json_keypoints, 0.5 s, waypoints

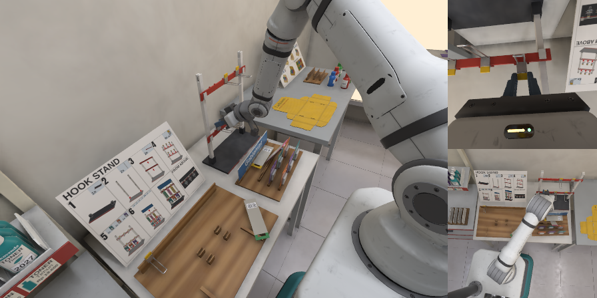R 699 -190 935, 81 11 -57, -13 99 0, 21. Base. Camera 155 319 1415, 56 -53 -64, -73 -68 -8
{"arm": {"points": [601.6, -203.5, 1003.6, 701.8, -210.8, 934.9, 696.3, -170.2, 934.8]}, "base": [0.0, 0.0, 0.000]}

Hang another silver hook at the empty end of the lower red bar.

{"arm": {"points": [610.2, -202.7, 997.3, 710.1, -207.8, 928.6, 705.3, -171.9, 928.5]}, "base": [0.2, 0.0, 0.000]}
